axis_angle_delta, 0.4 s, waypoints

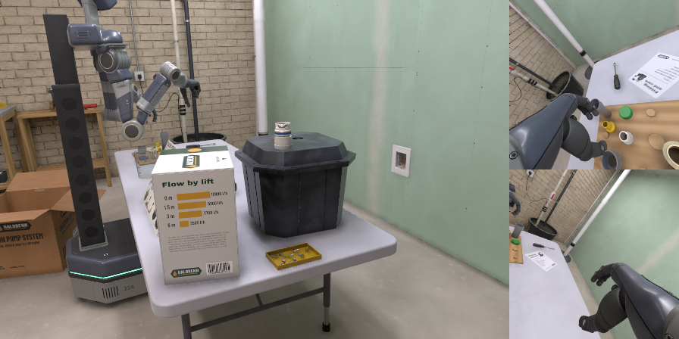R 420 -140 935, 30 29 -91, 66 63 42, 67, tips 15 6 125, 24 88 125, 7 87 125, -10 40 66, -21 39 59. L 345 610 750, 0 0 -100, -86 -50 0, 48, tips 15 -15 124, 24 -78 126, 7 -79 125, -10 -40 66, -21 -39 60. Base. Camera -110 -1930 1107, 41 87 -28, 90 -44 -4

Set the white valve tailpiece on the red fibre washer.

right position: 0.0 0.0 0.0; gripper: 6.7; thumb: 0.1 -0.1 -0.1; index: 0.0 0.0 0.1; middle: -0.1 0.0 0.0; ring: 0.0 0.0 0.0; little: 0.0 0.0 0.0
left position: 0.6 0.3 -16.1; rotation: 0.94 -0.31 -0.12 0.1; gripper: 4.9; thumb: 0.0 0.1 0.0; index: 0.0 0.1 0.0; middle: 0.0 0.1 0.0; ring: 0.0 0.0 0.0; little: 0.1 0.0 0.0
base: 0.0 0.0 0.0
